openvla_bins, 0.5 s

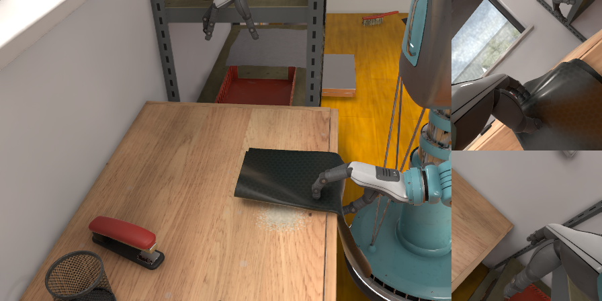R 14 -285 1129, 8 80 60, -98 -6 20, 96, tips 15 -12 123, 21 106 124, 4 106 125. L 204 94 879, -59 55 59, 78 58 25, 53, tips 15 -13 124, 21 -80 126, 4 -81 125. Camera 1411, -8 -80 -60

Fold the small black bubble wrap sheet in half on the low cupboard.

128 128 128 128 128 128 255 128 128 128 128 128 128 128 128 128 128 129 129 130 121 136 103 129 126 128 128 128 127 129 129 128
